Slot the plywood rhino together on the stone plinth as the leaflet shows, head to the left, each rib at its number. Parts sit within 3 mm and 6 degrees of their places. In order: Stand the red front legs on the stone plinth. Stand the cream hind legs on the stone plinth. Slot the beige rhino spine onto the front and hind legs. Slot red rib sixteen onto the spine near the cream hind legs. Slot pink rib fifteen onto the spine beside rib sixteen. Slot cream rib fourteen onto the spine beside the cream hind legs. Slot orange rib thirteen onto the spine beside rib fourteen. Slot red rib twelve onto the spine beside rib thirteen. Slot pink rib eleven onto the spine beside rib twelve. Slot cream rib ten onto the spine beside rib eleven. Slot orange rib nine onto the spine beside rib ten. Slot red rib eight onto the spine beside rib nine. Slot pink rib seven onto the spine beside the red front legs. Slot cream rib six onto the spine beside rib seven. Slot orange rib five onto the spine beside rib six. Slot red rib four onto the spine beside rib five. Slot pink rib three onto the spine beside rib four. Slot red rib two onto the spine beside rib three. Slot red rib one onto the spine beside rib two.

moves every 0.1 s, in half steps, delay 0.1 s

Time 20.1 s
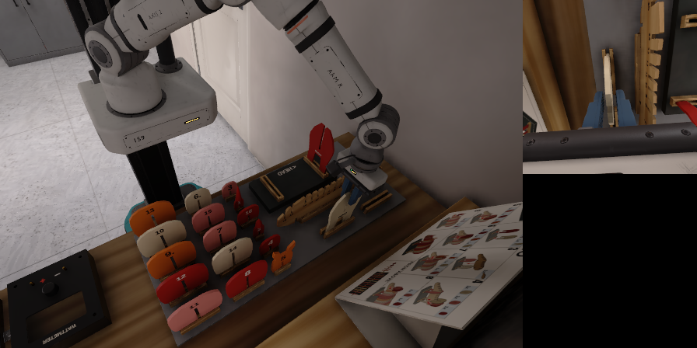C548 R557648360499600501446499584017e491532391

hold
hold
R500496500
R500490500
R500476500
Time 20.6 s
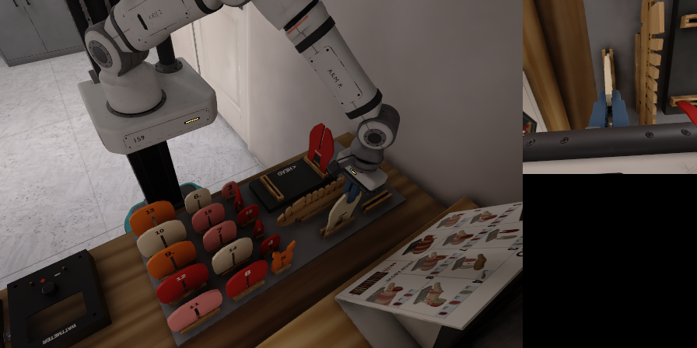C548 R557648360499600501446499584006e491532391

R498462500
R498448500
R498434500
R500424502500494500500
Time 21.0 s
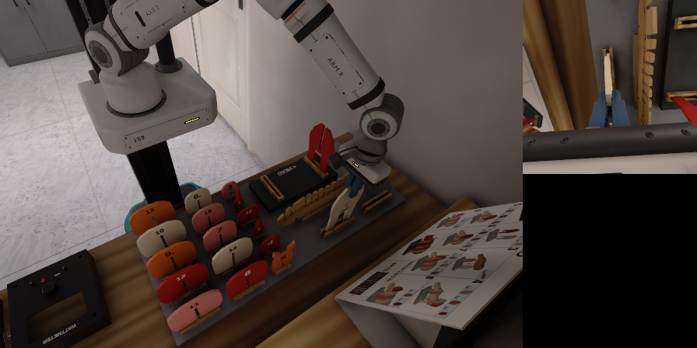C548 R557640360499600501446499584006e489528392

R496426502500482500500
R491432505500470500500
R483438510500464500500
R474446517500464500500
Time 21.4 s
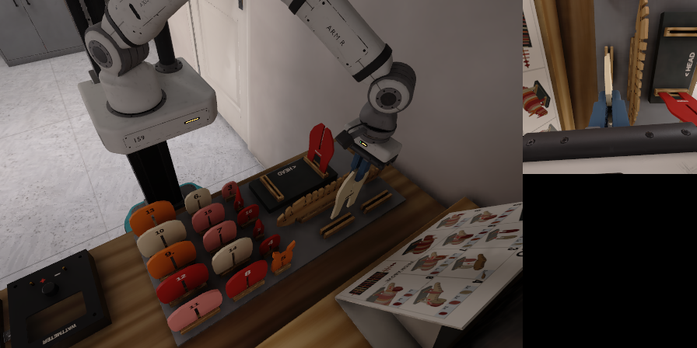C548 R557625360499600500437499577006e484520394

R465456525500464502500
R457466528500462502500
R451476530500462500500
R448484533502464500500
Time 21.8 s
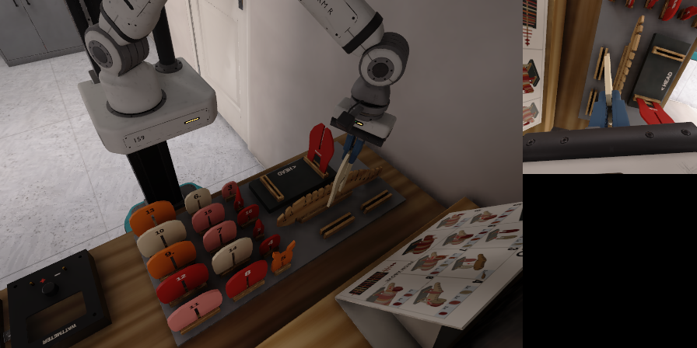C548 R550615365499600500418499557006e476511398

R448490535502464500500
R448496535500462500500
R448502535500462500500
R448504533500464500500
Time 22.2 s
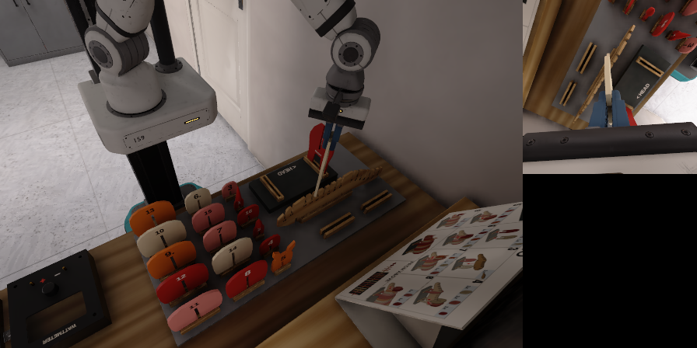C548 R539613372500600501405500533006e468503403

R448508533500464502500
R448512533500464502500
R448514533500462500500
R450518533500462500500
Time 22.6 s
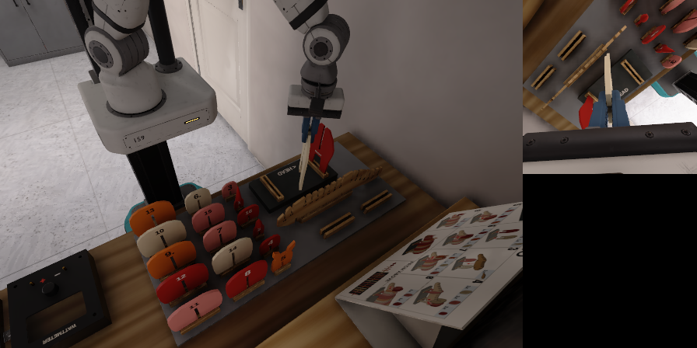C548 R527615379499600501400499506006e461498407

R452524532500464500500
R457532528500464500500
R461538525500464500500
R466544520500464500500
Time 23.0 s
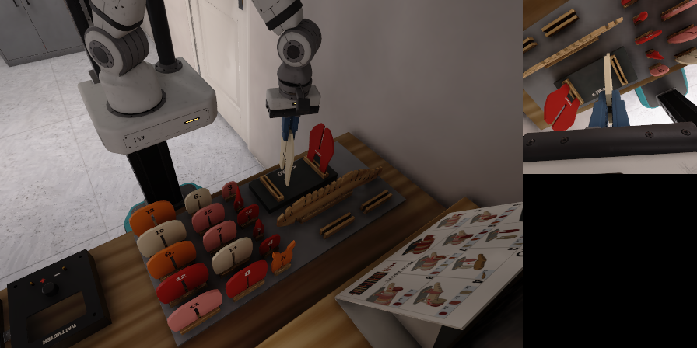C548 R517620385500600500402500479006e457495409

R474546515500466500500
R483544510500470500500
R491540507500476500500
R496530502500482500500
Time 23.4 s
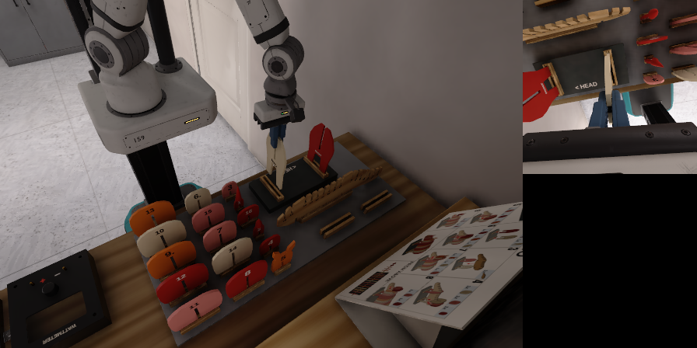C548 R511630389500600500411500455006e460496409

R498520500500490500500
R500512500500494500500
hold
R500500500500500500500
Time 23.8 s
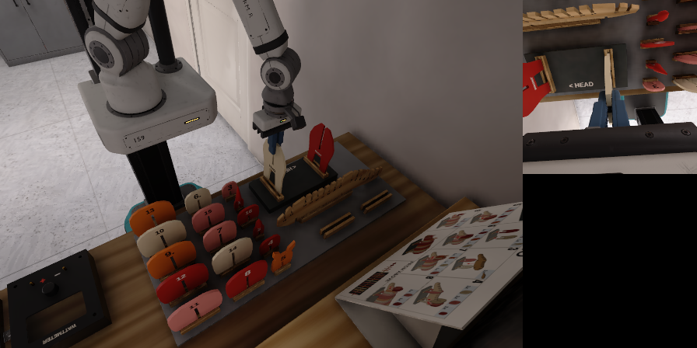C548 R511635389500600500415500447006e463499408

hold
hold
R500502500
R498506500
R498518500
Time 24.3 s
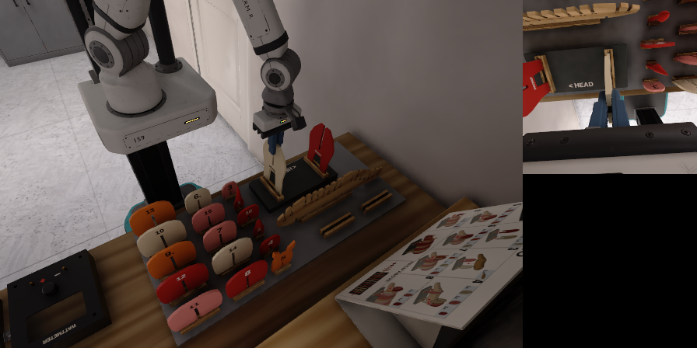C548 R511635389500600500415500447006e463499407

R498528500
R500530500
R500524500
R500512500
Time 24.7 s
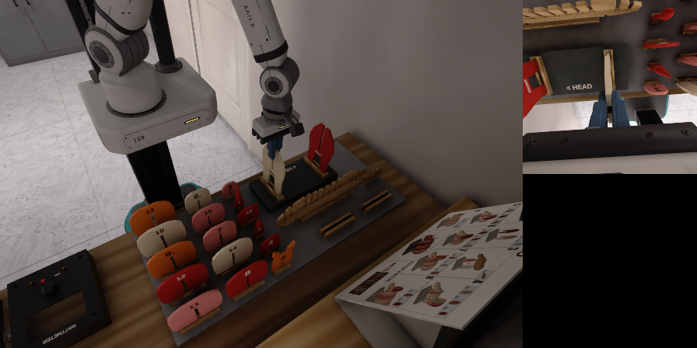C548 R511640389500600500415500447006e467501406

hold
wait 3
R500502500500500500510
R500502500500500500506
hold
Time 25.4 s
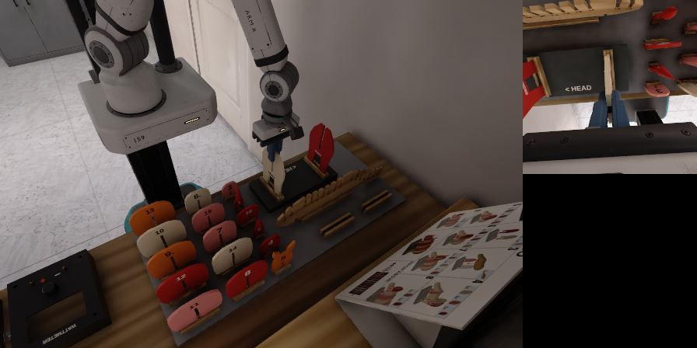C548 R511642389500600501415500447006e468502406

hold
hold
hold
R500494500
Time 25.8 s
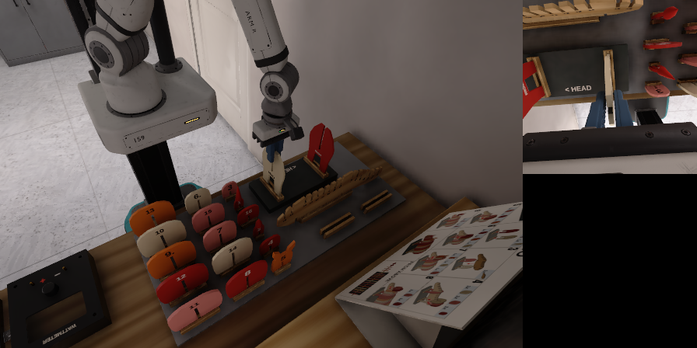C548 R511642389500600501415500447012e468502406

R500484500
R500468500
R500450500
R502442500500510500500
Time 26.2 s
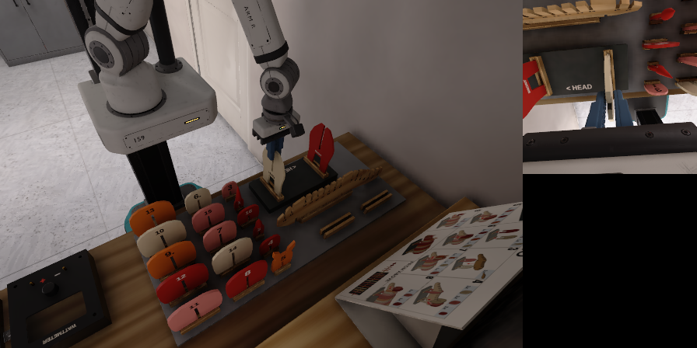C548 R511640389500600501415500447012e466500407

R504446499500524500500
R512456498500532500500
R526464495500536500500
R535476492500536502500
